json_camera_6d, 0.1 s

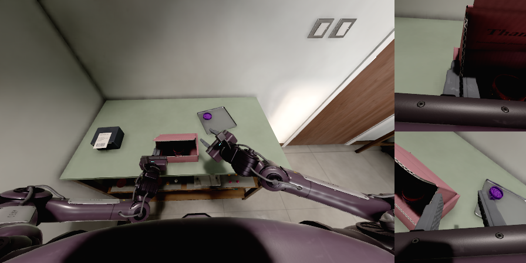R 44 20 565, -49 -36 80, 68 -73 8, 48. L -193 76 656, -2 -66 75, 100 1 3, 2. Base. Head -2 52. Camera 654, 0 -61 -79
{"right": {"position": [0.044, 0.020, 0.565], "rotation": [-0.555, -0.579, -0.597, 0.675, -0.733, 0.083], "gripper": 0.048}, "left": {"position": [-0.193, 0.076, 0.656], "rotation": [0.023, -0.750, -0.661, 1.000, 0.005, 0.029], "gripper": 0.002}, "base": [0.000, 0.000, 0.000], "head": [-0.034, 0.908]}

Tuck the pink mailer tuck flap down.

{"right": {"position": [0.038, -0.004, 0.557], "rotation": [-0.654, -0.478, -0.587, 0.521, -0.846, 0.109], "gripper": 0.048}, "left": {"position": [-0.193, 0.077, 0.656], "rotation": [0.024, -0.748, -0.663, 1.000, 0.005, 0.030], "gripper": 0.000}, "base": [0.000, 0.000, 0.000], "head": [-0.033, 0.909]}
